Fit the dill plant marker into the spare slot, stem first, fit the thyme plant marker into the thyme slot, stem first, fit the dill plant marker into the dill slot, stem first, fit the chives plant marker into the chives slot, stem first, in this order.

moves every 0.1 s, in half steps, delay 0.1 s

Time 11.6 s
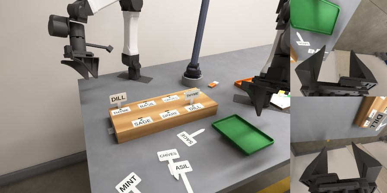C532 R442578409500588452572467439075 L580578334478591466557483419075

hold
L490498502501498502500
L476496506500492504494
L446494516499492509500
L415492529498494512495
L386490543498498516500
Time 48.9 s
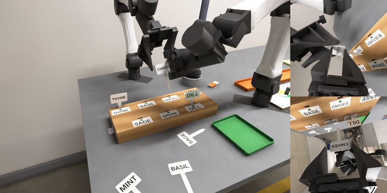C532 R515560390536558427591497542075 L518561392432543560524590463034

hold
hold
R504498494497498499496
hold
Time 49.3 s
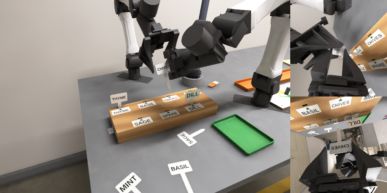C532 R515561389536558426591497542072 L518561392432543560524590463034

R503498497497498499497
hold
R504498498497498499460
R504498498497498499460
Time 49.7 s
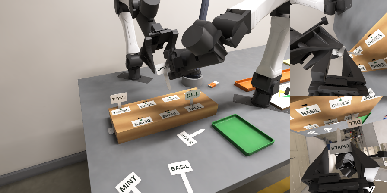C532 R516561389537557427590496543060 L518560391432543559524590462034

R501498497498500501490
R501498497498500501490
R498498496498500501490
R498498496
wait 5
L503494503504502500510
L511492506504502498507
L519490509506504498522
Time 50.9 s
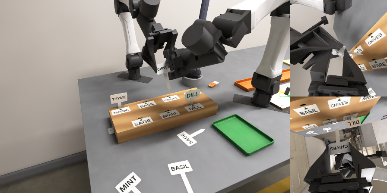C532 R516561389537557427590497543059 L518561391432543559524589462042

L528484506505506496500
R497502499501502502500 L538480497507506495518
R485520517517508510500 L545470479503502497500
R477538538536514520500 L548466460499496498500
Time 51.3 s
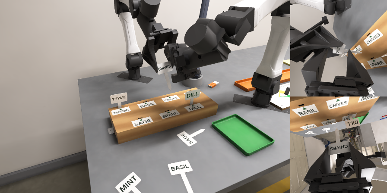C532 R516561389538557427590496544059 L520559390432544559525589462059

R484548550555516529500 L550474434492486497500
R497550555566514533500 L553488413486476493500
R514546544567510535500 L555504403485468491500
R521540535559508532500 L555514403482464488500
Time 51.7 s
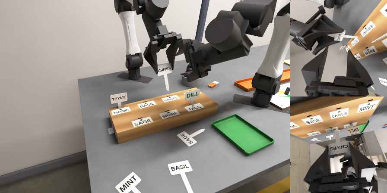C532 R518565391529574439592497540059 L526555379427546551528588461059

R517538525548508526500 L546516418485468489500
R506534524534508520500 L536514440489476489500
R497530519 L522510465492486492500
R494522511 L514508481
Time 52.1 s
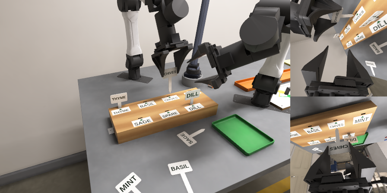C532 R522570393519588456592499538059 L532556366422552536538584461059

R493514505507504506500
hold
hold
hold
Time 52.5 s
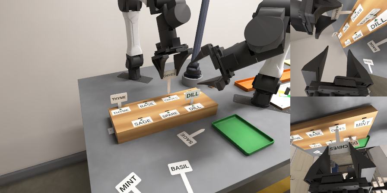C532 R522572394517590459593500537059 L533557365422553534540583461059

hold
R498504501
R501506502500502500500
R500512504
R499518507
R500518506
R501516502497502499500
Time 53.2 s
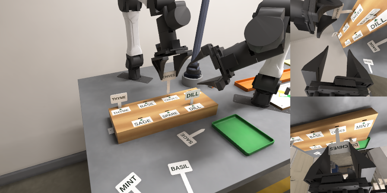C532 R521574395516590461593500537059 L533557365422553534540583461059

R504512494
R505508485
R508508482
R509508479
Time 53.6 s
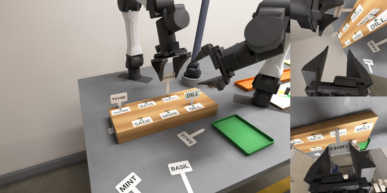C532 R521575396516591461593500537059 L533557365422553534540583461059

R507510486
R505510491
R504510494497502499500
hold
